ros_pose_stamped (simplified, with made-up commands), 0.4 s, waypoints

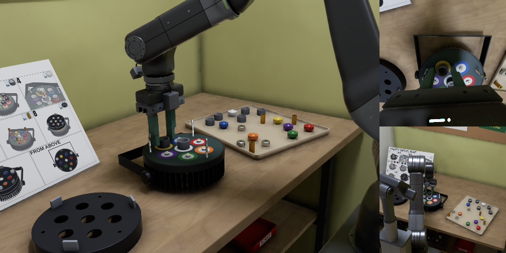R 553 123 95, 0 0 -100, 0 -100 0, 40. Base. Camera -49 677 414, 64 -69 -34, -74 -67 -4
pose: {position: {x: 0.5526, y: 0.1229, z: 0.0946}, orientation: {x: 1.000, y: 0.001, z: 0.002, w: 0.002}}
gripper: {position: 0.0404}
base: {forward: 0.0000, left: 0.0000, turn_left: 0.000}

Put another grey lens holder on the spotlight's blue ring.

pose: {position: {x: 0.5648, y: 0.0893, z: 0.1516}, orientation: {x: 1.000, y: 0.001, z: 0.002, w: 0.001}}
base: {forward: 0.0000, left: 0.0002, turn_left: 0.000}
